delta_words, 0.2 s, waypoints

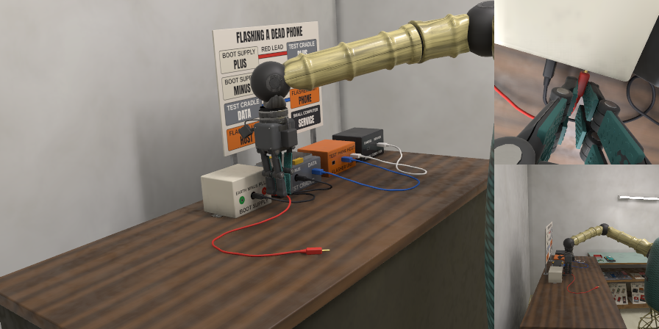R 43 347 1201, 1 100 -1, 67 0 74, 10. Base. Camera 400, -2 24 97, 100 8 0

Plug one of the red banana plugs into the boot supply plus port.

R left 3 down 1 away 3 tipaway 0 close 10 B500500500
